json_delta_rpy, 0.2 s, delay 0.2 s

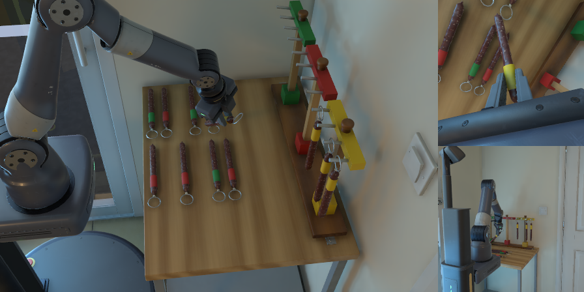R 534 130 181, 26 21 -94, 62 71 33, 17. Base. Camera 412 -746 1078, 8 65 -75, 99 -11 1

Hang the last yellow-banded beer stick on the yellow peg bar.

{"arm": {"position": {"x": 17.8, "y": -26.0, "z": 12.3}, "rotation": {"roll": -4.6, "pitch": -4.4, "yaw": 5.1}, "grip": 0.14}}
